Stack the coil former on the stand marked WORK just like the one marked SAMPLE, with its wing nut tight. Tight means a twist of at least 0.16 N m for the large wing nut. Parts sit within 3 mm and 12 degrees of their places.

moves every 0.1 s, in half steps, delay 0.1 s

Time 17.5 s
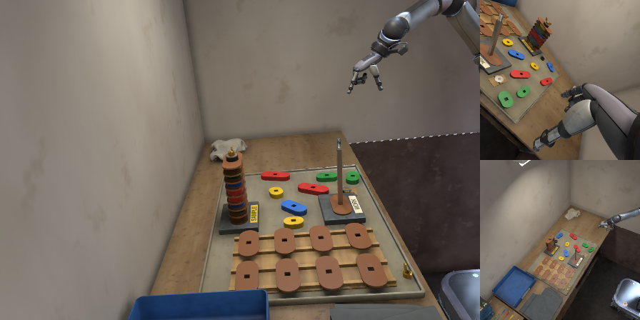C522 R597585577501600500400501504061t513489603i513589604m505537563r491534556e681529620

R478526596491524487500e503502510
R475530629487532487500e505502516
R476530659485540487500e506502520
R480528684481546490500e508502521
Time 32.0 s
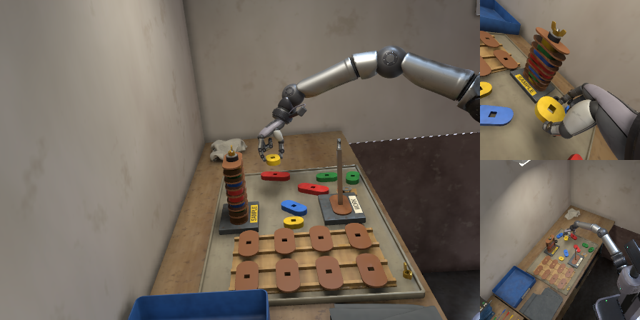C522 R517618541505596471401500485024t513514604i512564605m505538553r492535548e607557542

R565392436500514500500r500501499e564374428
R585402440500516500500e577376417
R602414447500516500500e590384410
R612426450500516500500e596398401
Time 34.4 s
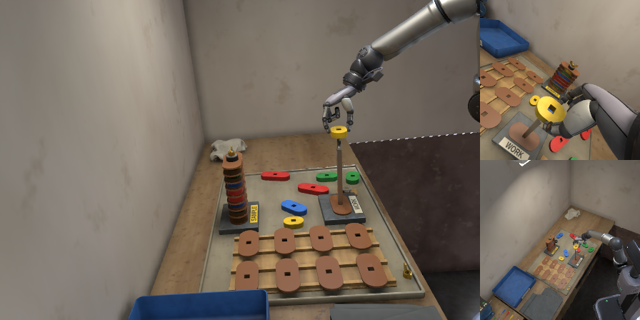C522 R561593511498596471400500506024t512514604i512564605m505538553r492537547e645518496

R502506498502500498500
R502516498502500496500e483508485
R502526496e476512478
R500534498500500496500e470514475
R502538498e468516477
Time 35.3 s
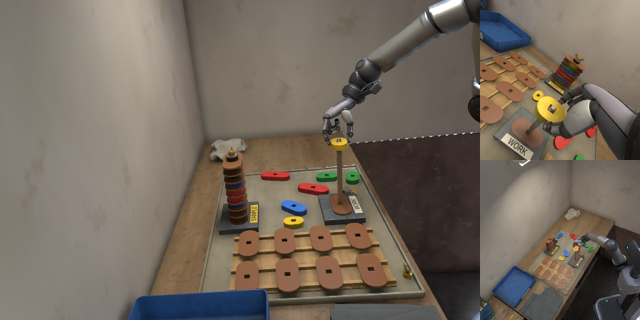C522 R561602511501596471400503506024t512514604i512564605m505538553r492537547e639522491

R500590500e442528499
R500610500e431532516
R500622500e422538523
R502628500e415550520
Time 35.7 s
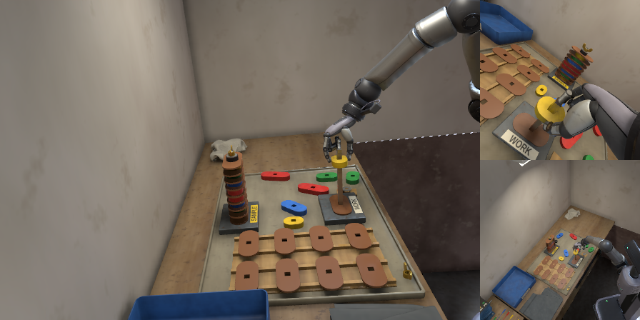C522 R561617511501596471400503506024t512514604i512563605m505538553r492537547e630526489

R502628500
R502616500
R502600500
R502574500
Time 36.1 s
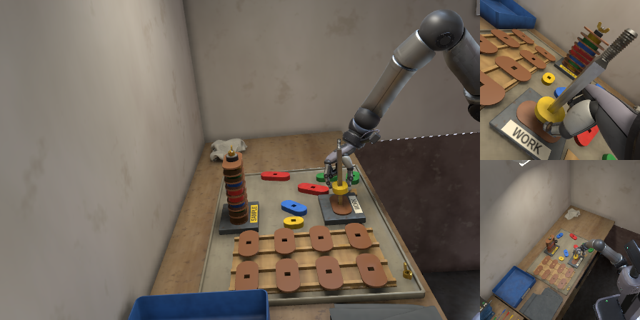C522 R561636511501596471400503506024t512514604i512563605m505538553r492537547e617534492

R502552500
R502528500
hold
hold
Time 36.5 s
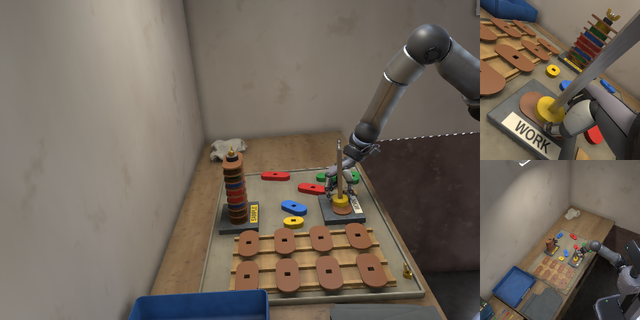C522 R561645511501596471400503506024t512514604i512563605m505538553r492537547e610541492

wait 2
Rt500506499i501494499
R502496500t500501500i500499500
Rt500499500i500501500
R502492502t500497500i500503500
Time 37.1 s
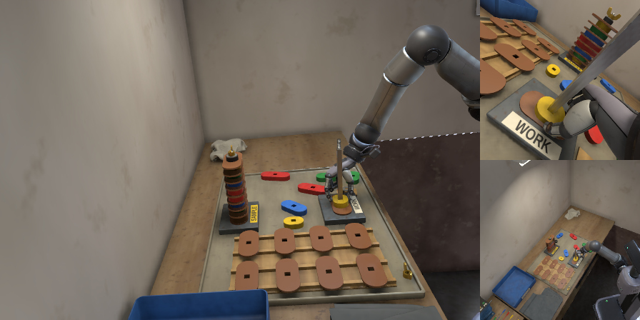C522 R561645511501596471400503506025t512513604i512564605m505538553r492537547e610542492

R502478518t500496500i500504500
R501458538t500493500i500508500m500499502r500499502
R499432562498500502500t500491500i500509500m500499506r500499504
R490410573i500507500m500499506r500499504
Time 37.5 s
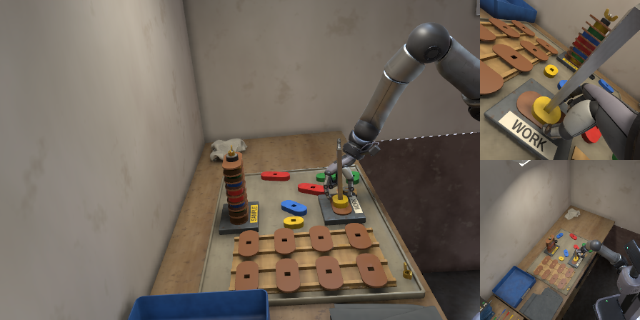C522 R561642513501596471400503506032t512509604i512569605m505537553r492536547e611540493

R471396563496500502500t501496500m500500505r500499505
R451394538496500500500t501499500m500500504r500499504
R429410494496500500500r500499503e515488491
R415432451496500500500m500500502r500499502e503504470
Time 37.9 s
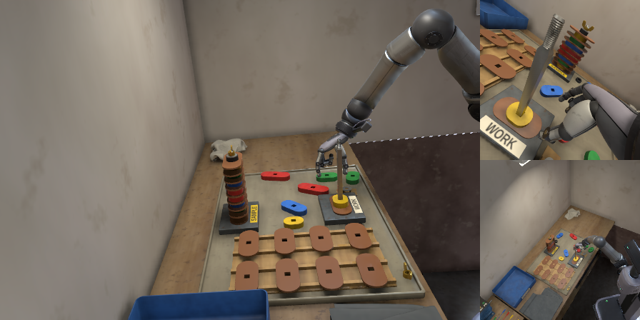C522 R557628523500595469400502506041t512502604i512576605m505536560r492535553e616534499

R412450415494500503500e498512452
R422460392494500503500
R445464376492500503500
R470468366492500503500
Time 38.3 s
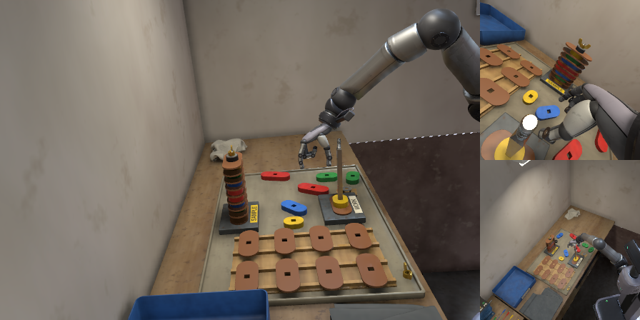C522 R544618513500594466400502506041t513502604i512576605m505536562r492534555e616534493

R496480362
R514498364494500503500e538502430
R517534376494500503500e521516438
R513570392494500503500e495534448
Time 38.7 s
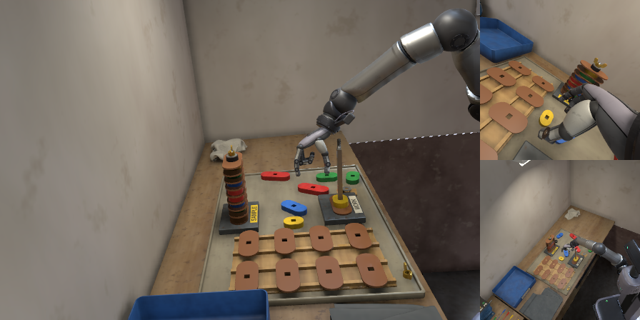C522 R541615492499593463400501506041t513502604i512576605m505536562r492534555e621534483

R500602414494500501500e470554456
R494618432494500501500
R492610451
R493588466
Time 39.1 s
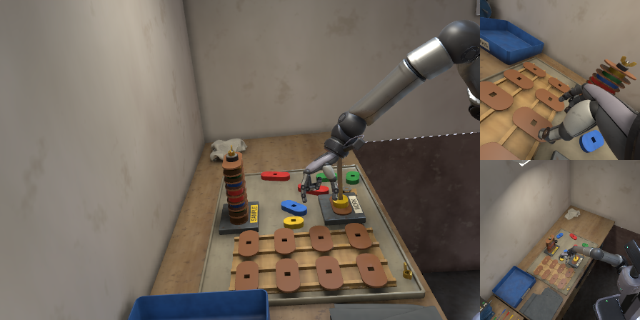C522 R541628477498592460400500506041t513502604i512576605m505536562r492534555e619541475

R496556482
hold
hold
hold
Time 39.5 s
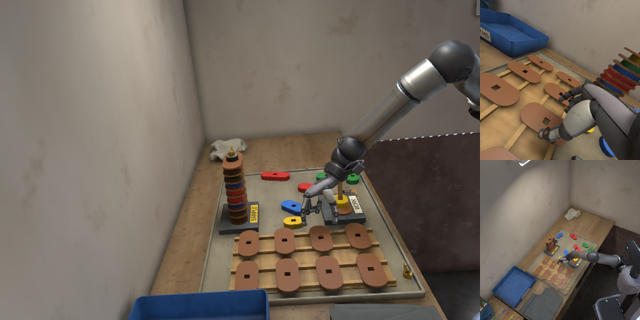C522 R540640473498591459400500506041t513502604i512576605m505536562r492534555e614549472

R502498498
hold
R502502498
R502520500t500505500i501495500
R504540500t500502500i500498500
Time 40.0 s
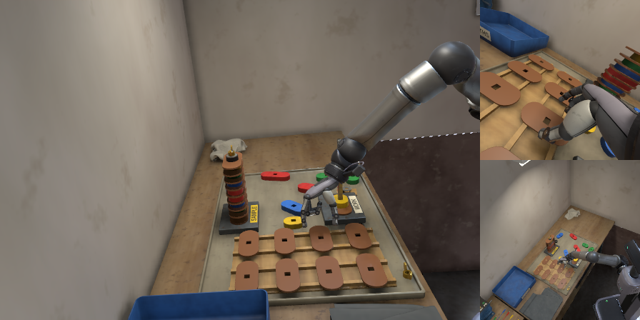C522 R540640473498591459400500506041t513502604i512576605m505536562r492534555e614549472

R502556500t500504500i500496500
R502558500t500499500i500501500
R502542500t500499500
hold
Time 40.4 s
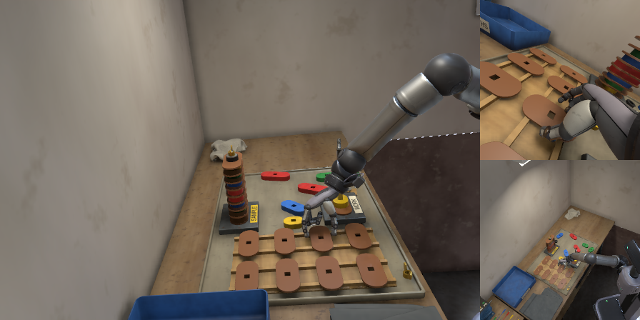C522 R540649473498591460400500506037t513505605i513573605m505536562r492534555e611555471

hold
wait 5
R504498502
hold
hold
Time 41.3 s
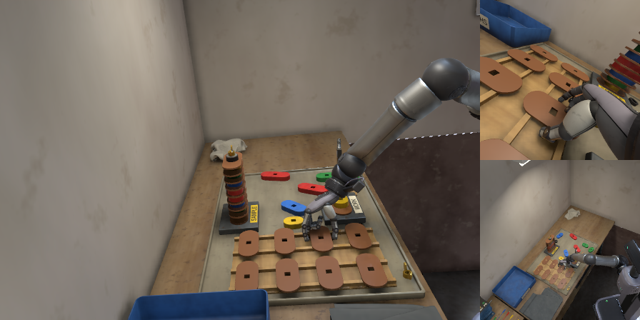C522 R540651473498591459400500506038t513504605i513574605m505536562r492534555e610557470

hold
Rt500504500i500496500
Ri500495500
Rt500504500i500495500
Rt500504500i500495500
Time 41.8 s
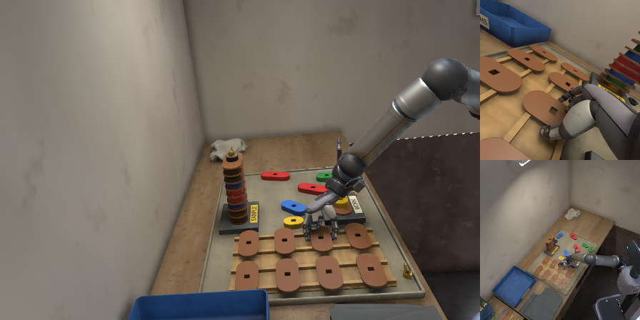C522 R540651473498591459400500506034t513507605i513571605m505536562r492534555e610557470

Rt500501500i500498500
Rt500506500i500494500m500500499r500500499
R502494498t500507500i500493500m500500497r500500497
R497472494t500508500i500492500
R491444489m500500497
R489408487i501493499m500500497r500500498
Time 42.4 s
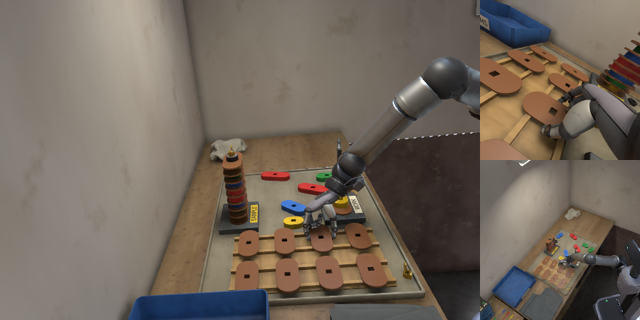C522 R540649472498591459400500506032t513508605i512569606m505537559r492534553e611557470

R489380491r500500498
R496364500m500500497r500500498
R503358512
R514360527r500501498e561420533
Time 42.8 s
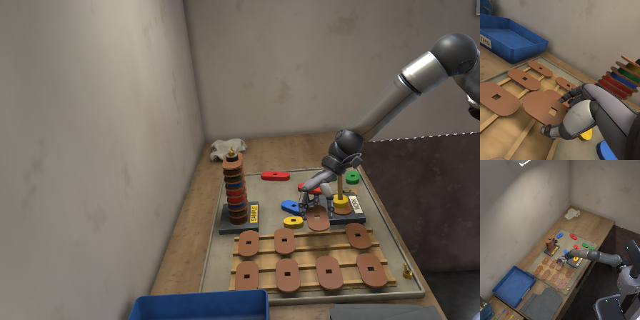C522 R538631471498591459400500506032t512508605i513568605m505537556r492534550e616545474

R523364538e567430526
R532370549e568438522
R541376561m500501499r500501499e568444522
R548384570
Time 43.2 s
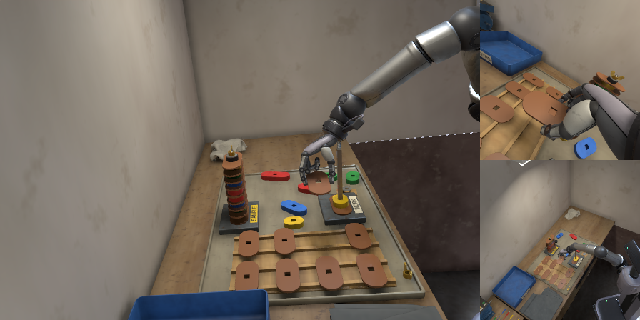C522 R541610477497591459400500506032t512508605i513568605m505537555r492535549e626534479

R553394580
R560410591
R565428599e554462537
R570462606500502500500e537474533
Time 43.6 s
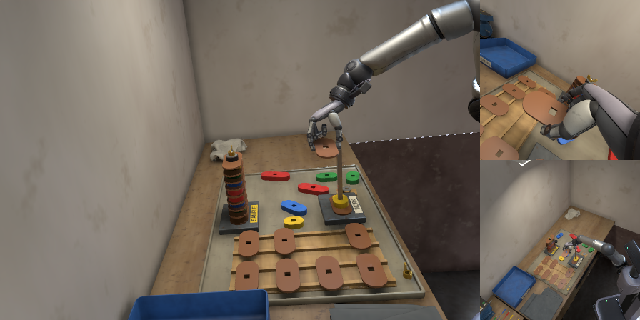C522 R549594490497591459400500506032t512508605i513568605m505538554r492535548e636525483

R568494606e514488517
R558520591e493500507
R544532568e483504508
R528526542
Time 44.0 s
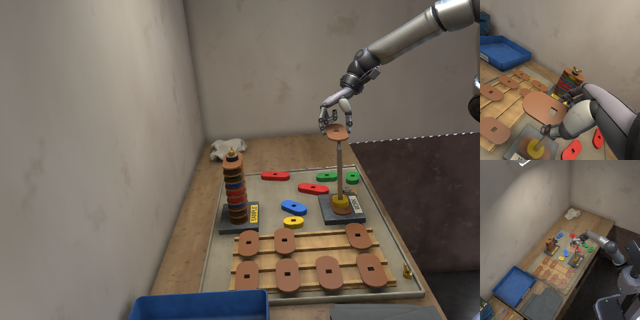C522 R559593506497591459400500507032t512508605i513568605m505538554r492535548e640522487

hold
hold
hold
hold
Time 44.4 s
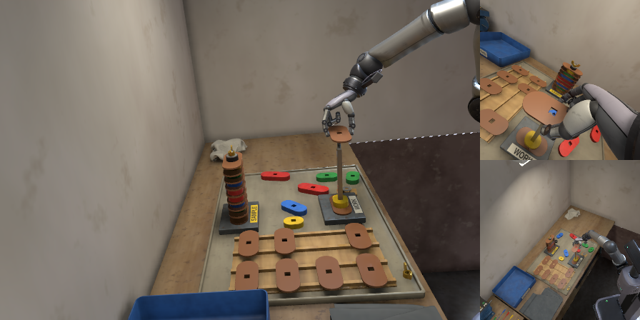C522 R561595510497591459400500507032t512508605i513568605m505538554r492535548e638523488

hold
R500504500498500496500
R500512500493502493500
R500522500
R500530498
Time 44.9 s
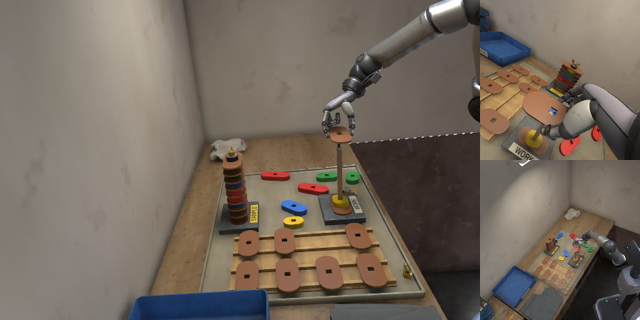C522 R561596510499591458400502507032t512508605i513568605m505538554r492535548e638523489

R500536498
R502538498
R502540500
R502542500e475508510
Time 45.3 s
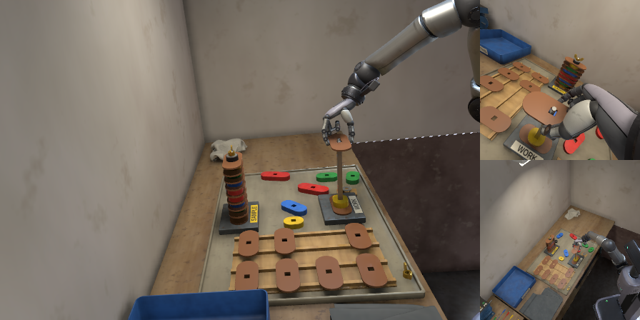C522 R561602510500590457400503507032t512508605i513568605m505538554r492535548e635523491

R502556498e465514515
R500574498e456518520
R502598500500500500500e440528529
R500614500t500508499i500494500e429538532
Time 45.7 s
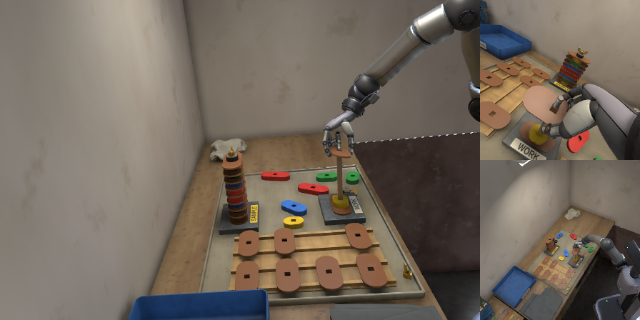C522 R561611510500590457400503507028t513510605i513564605m505538554r492535548e630525493

R500624500i500494500e420550531
R502624500t500508499e418558527
R502612500t500506500i500497500e424562523
R502596500t500504500i500499500m500500501r500500501
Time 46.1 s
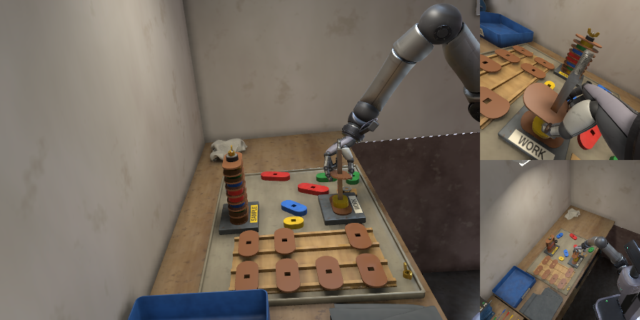C522 R561631510500590456400503507026t513511604i513563605m505538554r492535548e618532498

R502572500t500503500i500499500m500499502r500499502
R502550500m500499503r500499503
Rt500502500i500499500m500499503r500499503
R502512500m500500503
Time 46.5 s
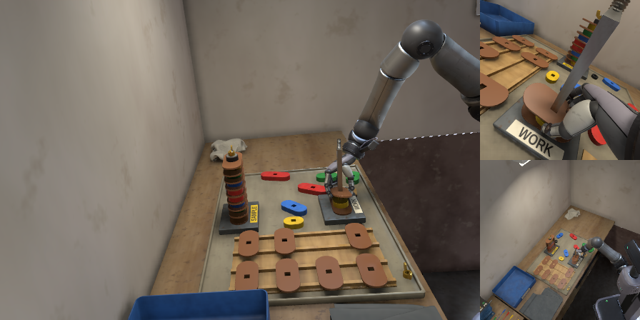C522 R561642510500590456400503507027t513511605i513564605m505536557r492534551e610540500

Ri500499500m500500503r500500502
Ri500499500r500500502
Ri500499500
hold
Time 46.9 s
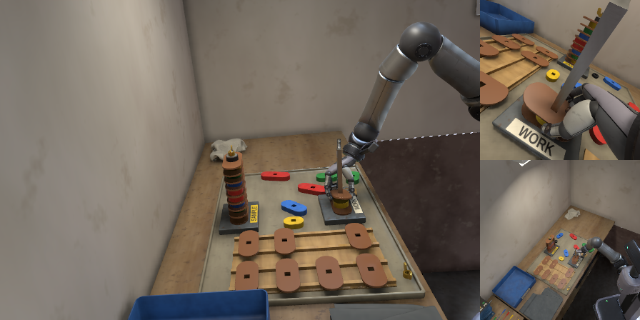C522 R561643510500590456400503507028t513510605i513565605m505536560r492534553e609541500

hold
R500500500t500501500i500499500
Rt500499500i500501500
R500502500t500498500i500502500
Rt500496500i500504500
R500500498t500495500i500505500
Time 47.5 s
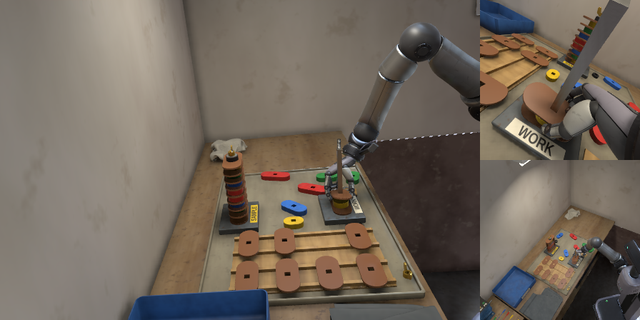C522 R561644510500590457400503507029t513509605i513566605m505536560r492534554e608541500

Rt500493500i500509500m500500501r500500501
Rt500495500i500506500m500500502
Rt500499500r500500501
Rr500500501
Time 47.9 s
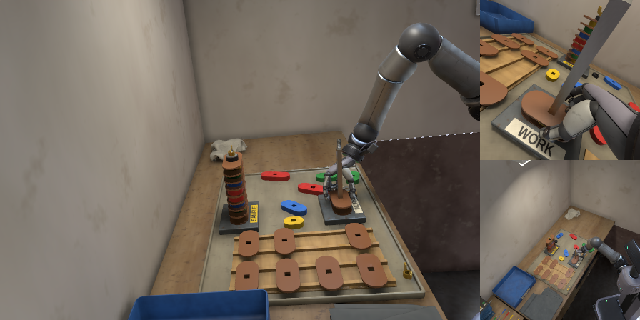C522 R561644510500590456400503507040t513502605i513575606m505536561r492534554e608541500

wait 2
R503472514500498500500t500491500i500510500
R507446530500494500500t500489499i500511499
R510424545500480502500m500500501
R515418555500466502500
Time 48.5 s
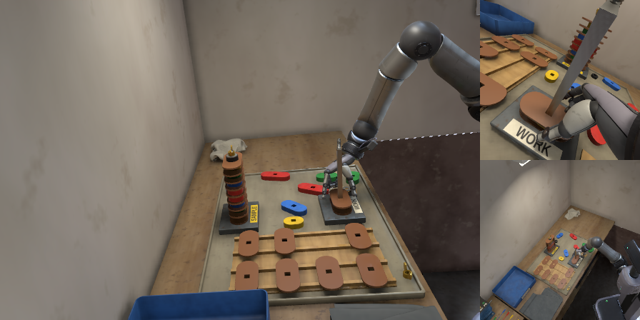C522 R561641511500590456400503506052t513496605i513584605m505536562r492534555e610539501

R518424563500454502500t500499500
R522434566500448502500
R526448568502446500500
R530460568502446500500e492510547
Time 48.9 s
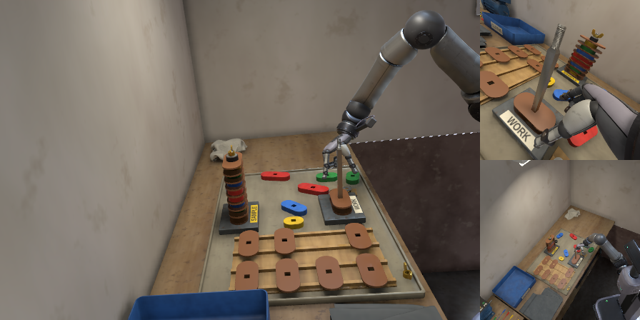C522 R563629521508590457401501485055t513492604i513583606m505536563r492534555e613535507

R532472567502446500500e486518549
R534482567500448502500e485522554
R536490567500448502500
R536498565500448502500
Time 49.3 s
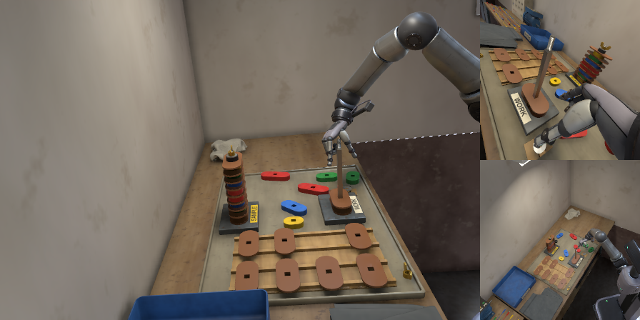C522 R568624532519590462410501457054t513493604i513583606m505536563r492534555e612537515

R536508565500446502500
R536518563502446502500
R536530563502446502500
R534542561502448502500
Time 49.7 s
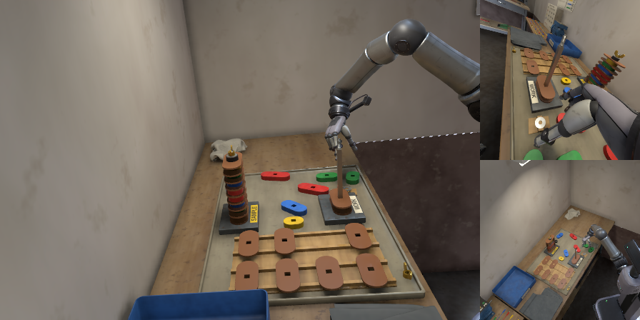C522 R574624542528591469426500433054t513493604i513583606m505536563r492534555e610541524

R531556557500448502500e477564554
R529570554500450502500
R524576544500460500500
R517572533500472500500
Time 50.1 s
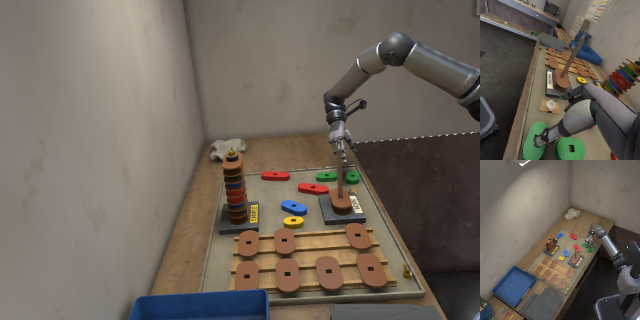C522 R579632552535591478448500415054t513493604i513583606m505536563r492534555e606550533

R512550519
hold
R504508502502498502500
hold
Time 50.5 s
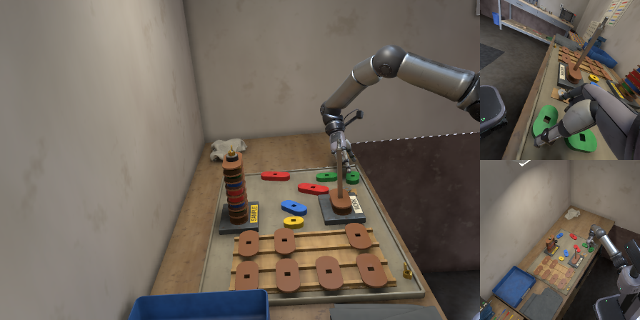C522 R581642557537591482458500409054t513493604i513583606m505536563r492534555e605558539

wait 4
R500498498
R500500496
hold
hold
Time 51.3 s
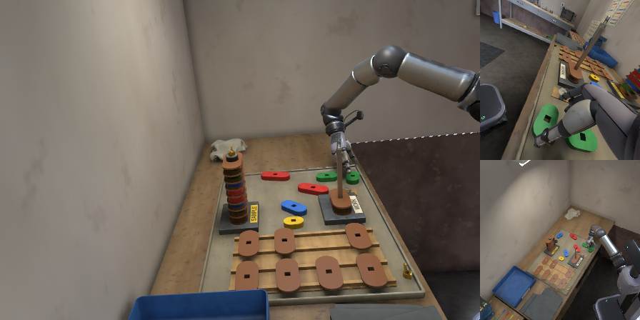C522 R581642557537591483458500409054t513493604i513583606m505536563r492534555e605558538

hold
hold
R502518498t500504501i500499500m500500499
R502538498t500509502i500494501m500500498r500500499
R502554498t500503501i500501500m500501500r500499500
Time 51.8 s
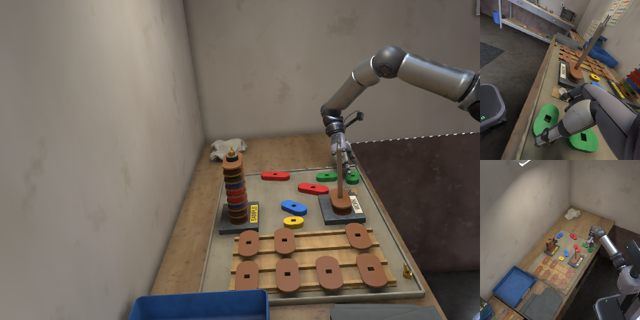C522 R581643556537591483458500409051t513495605i513581606m505536562r492534555e605558539

R500556498t500505501i500499500m500500499r500500499
R500540498t500508501i500496501m500500497r500500497
Rm500500497
Rm500500497
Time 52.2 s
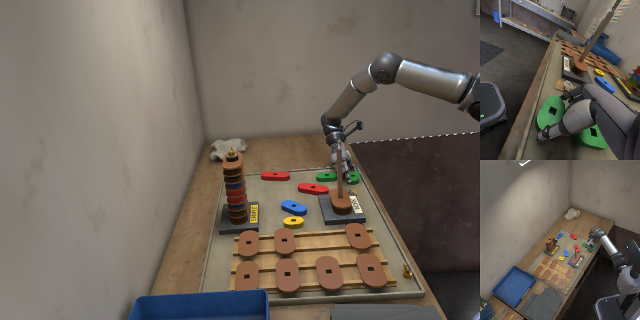C522 R581651557537591483458500409046t513500606i513579607m505537560r492534553e604563542

Rt500505501m500500497r500500498
Ri500495501r500500498
Ri500496501m500500497r500500498
Rt500509501i500494501r500500498
Ri500493501m500500498r500501498
R502496498m500501498
